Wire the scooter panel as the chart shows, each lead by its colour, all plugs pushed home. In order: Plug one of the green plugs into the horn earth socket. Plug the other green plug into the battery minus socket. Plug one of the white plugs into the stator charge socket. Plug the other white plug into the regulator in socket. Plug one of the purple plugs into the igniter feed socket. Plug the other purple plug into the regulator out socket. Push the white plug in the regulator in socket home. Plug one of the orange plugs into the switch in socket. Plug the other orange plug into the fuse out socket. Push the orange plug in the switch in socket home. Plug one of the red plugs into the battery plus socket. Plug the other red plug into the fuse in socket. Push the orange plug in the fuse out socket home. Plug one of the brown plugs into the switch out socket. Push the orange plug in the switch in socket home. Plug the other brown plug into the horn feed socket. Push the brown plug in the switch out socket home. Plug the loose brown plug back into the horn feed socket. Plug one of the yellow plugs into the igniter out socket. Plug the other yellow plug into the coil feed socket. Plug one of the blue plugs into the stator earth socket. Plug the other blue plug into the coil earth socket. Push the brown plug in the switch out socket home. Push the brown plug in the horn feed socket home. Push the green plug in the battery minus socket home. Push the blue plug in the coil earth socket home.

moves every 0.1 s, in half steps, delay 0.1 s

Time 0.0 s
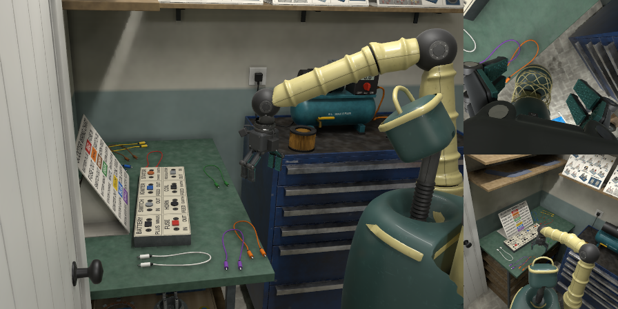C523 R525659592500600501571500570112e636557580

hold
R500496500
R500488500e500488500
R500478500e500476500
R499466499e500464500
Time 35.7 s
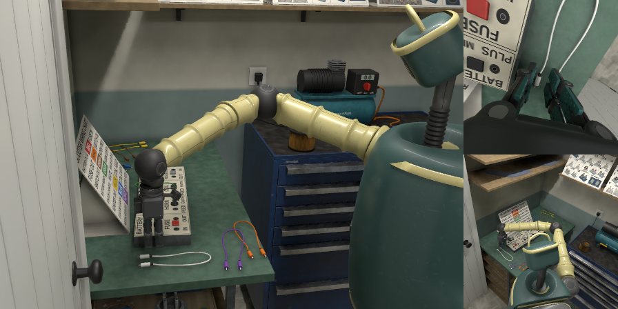C523 R447693541500600500523500403026e526614629

R501542499e494528500
R500530500e499522504
R500518500e500512503
Re500504500
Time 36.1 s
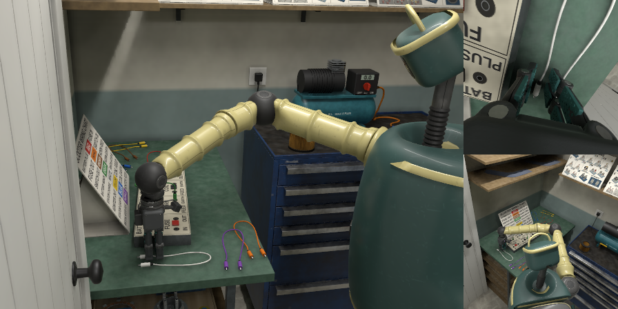C523 R447701541500600500523500403026e526618629

hold
hold
R500500500500500500482
hold
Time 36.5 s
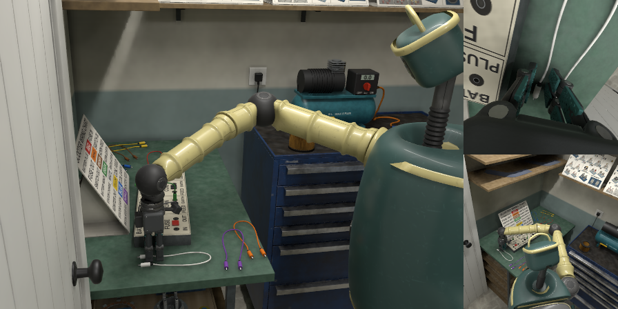C523 R447701541500600500523500403026e526618629

hold
hold
R501498499
R500486500500500500496
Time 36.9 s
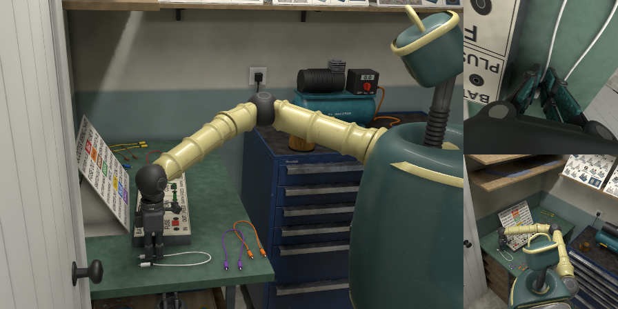C523 R447702541500600500523500403011e526618629

R500468500500500500504
R500446500
R500434500e508466503
R500442500e506478503
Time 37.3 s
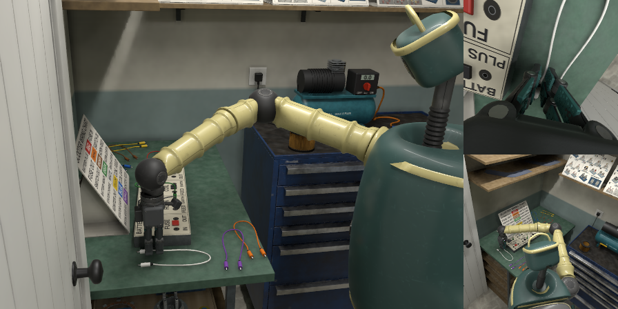C523 R447693541500600500523500403011e527612629

R500464500
R499484499
hold
hold
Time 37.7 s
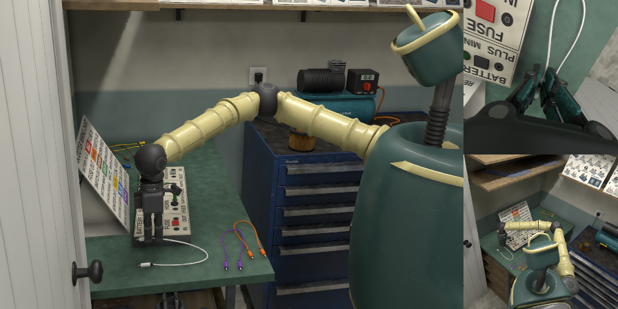C523 R447687541500600500523500403011e527610629

hold
hold
hold
hold
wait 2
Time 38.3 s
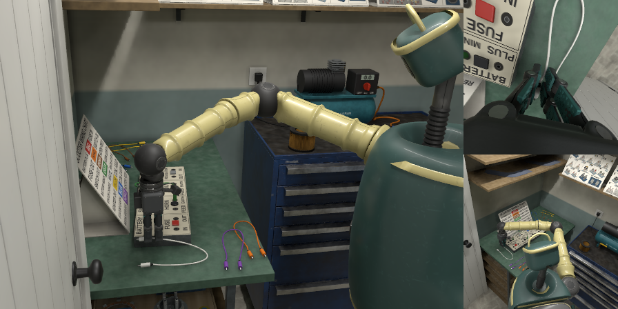C523 R447687541500600500523500403011e527610629

hold
R500492500
R500482500
R501468499500502500500
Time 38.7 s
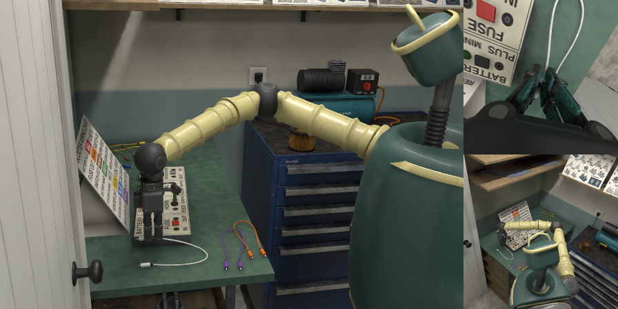C523 R447685541500600500523500403011e528609629

R503456497500506497500
R507448496501510496500e504478496
R513444493500510494500
R520442491500510494500
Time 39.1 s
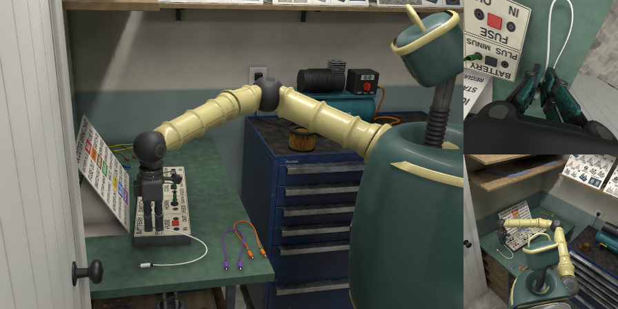C523 R449674540502600500517500402011e529604628

R525434489500512494500e508460494
R530420484501514493500e511458494
R532412484501516493500e513454493
R537404483500518492500e514450491
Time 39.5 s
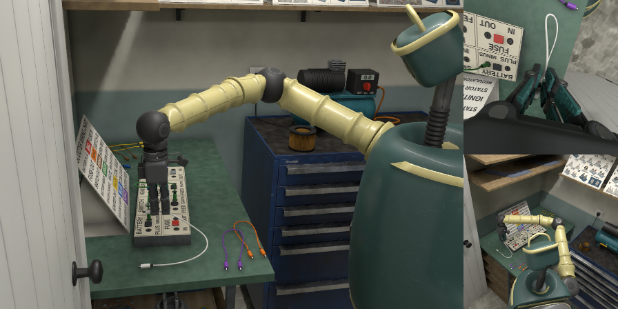C523 R455658538506600500507500400011e531595627

R542400480501520490500e517448491
R547400479500522489500e518446490
R549402479500522489500e523444491
R551404486500522489500e525448497
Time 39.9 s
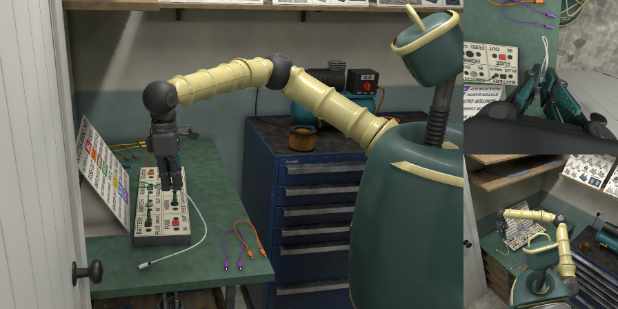C523 R464637533513599498491500400011e535583626

R552404493499522490500e528452503
R551410505497522489500e534458511
R550420518497522489500e537464520
R547428530497524489500e540470528
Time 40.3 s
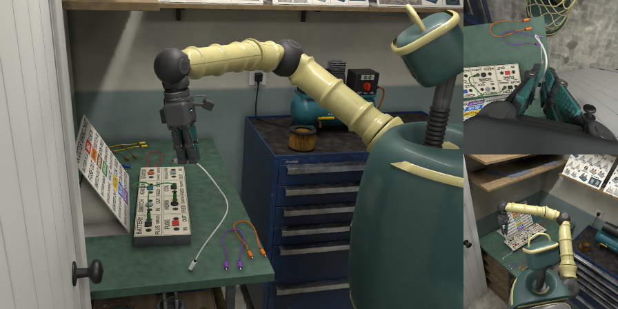C523 R476617534519598494475499403011e543573628

R545434537497524489500e543474534
R544438547497524489500e547480538
R541442555496524487500
R538450569494526489500
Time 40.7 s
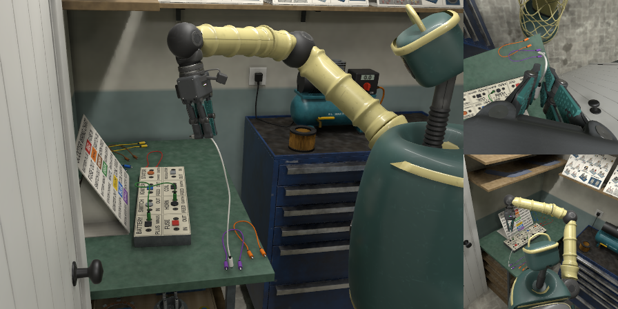C523 R485604544525596488458499409011e553568637

R538458580494526489500
R541468592494524489500e565506568
R540476596496524490500e567514569
R534480602496526490500e570518566
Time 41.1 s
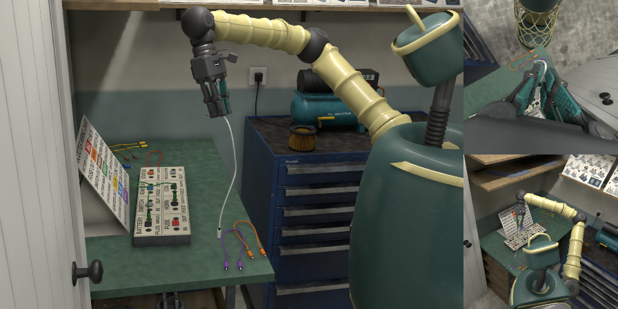C523 R494596563528594479441499419011e567569651

R527482603493526490500
R520484605493524490500
R514486602494524492500
R509486602493524493500e552522544
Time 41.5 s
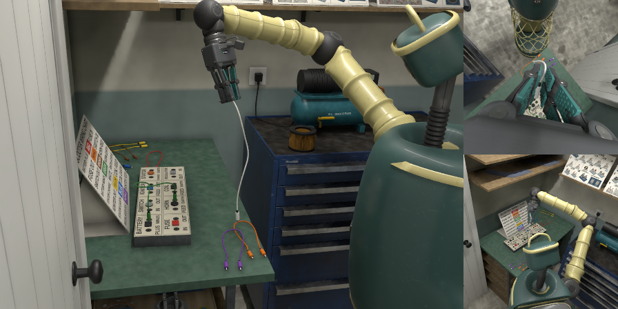C523 R498593585529590468427499432011e582573662

R505484603493522493500e545526539
R499486606493522493500e538524532
R492488605493524493500e535520527
R488492606494524494500e530520524
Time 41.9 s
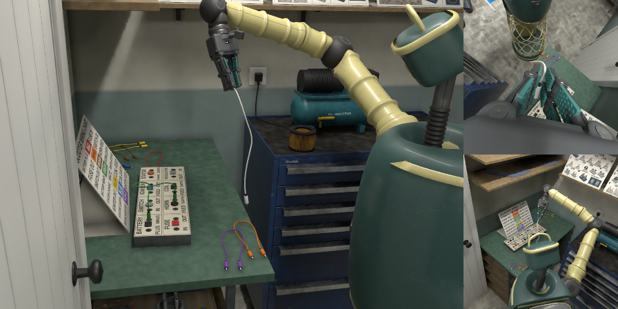C523 R498590608527587458416499446011e591578670

R485500603493524496500e524522521
R475516593493524496500e514526517
R466528582493524496500
R459534569492522497500
